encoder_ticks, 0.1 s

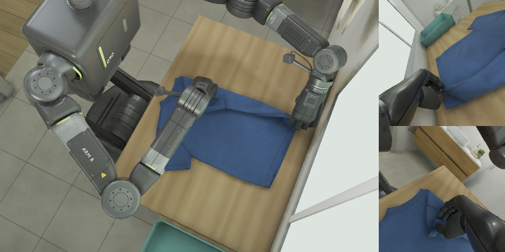R joints 75 29 -78 116 84 -65 -19, 341 26 31, 0 -2 -100, -18 98 -2, 14, tips 15 32 124, 21 62 125, 4 61 125, -13 62 122, -28 64 109. L joints 86 15 -72 40 105 -76 -67, 640 85 55, 0 0 -100, -7 100 0, 0, tips 16 -44 122, 21 -57 125, 3 -54 124, -12 -51 122, -28 -53 110. Torso joints 220. Base. Camera 561 -403 1074, -18 30 -94, 89 45 -3
2896,2378,1160,3366,3003,1308,1835,14,15,32,124,21,62,125,4,61,125,-13,62,122,-28,64,109,3032,2219,1233,2499,3248,1179,1289,0,16,-44,122,21,-57,125,3,-54,124,-12,-51,122,-28,-53,110,220,0,0,2048

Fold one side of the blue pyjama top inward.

2891,2378,1157,3365,2998,1312,1833,14,15,33,124,21,62,125,4,61,125,-13,61,122,-28,64,109,3026,2198,1234,2481,3241,1190,1287,0,19,-67,110,20,-39,117,5,-48,122,-12,-51,122,-28,-53,110,220,0,0,2048
